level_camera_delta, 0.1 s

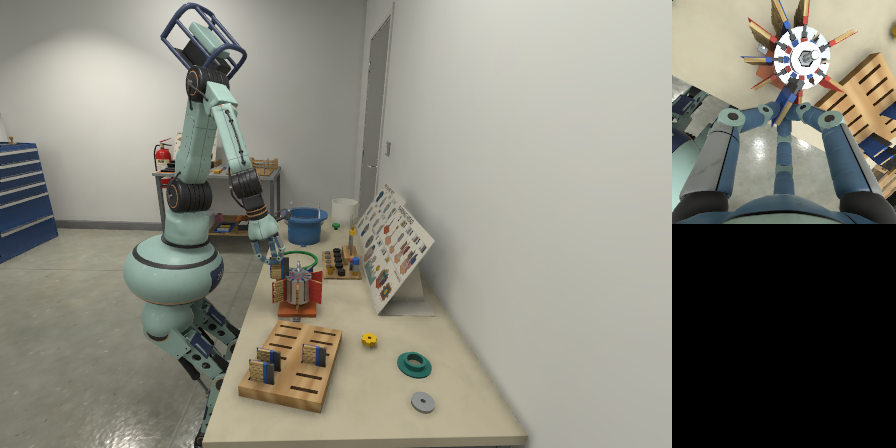R -169 439 909, 28 96 7, 11 4 -99, 4, tips 0 -13 146, 7 5 144, -7 4 144. Base. Camera 612, 2 33 95, 100 -5 0

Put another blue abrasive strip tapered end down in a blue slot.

R501522499501500500496t500514493i500492498m501491497 B500500500
